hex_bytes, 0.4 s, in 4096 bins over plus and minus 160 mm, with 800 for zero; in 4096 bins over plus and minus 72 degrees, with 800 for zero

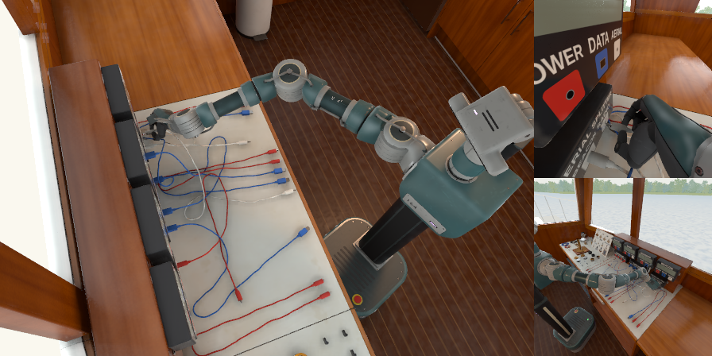R -292 1107 726, -50 85 -17, -32 0 95, 2, tips 17 34 106, 18 57 108, 7 45 63, -10 43 56, -22 42 51. Base. Camera 1985, 7 89 46, 100 -8 0

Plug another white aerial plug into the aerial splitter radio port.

7E08057DA800800800FF68007B38347F384B8348008008008008008008008008008008017FE
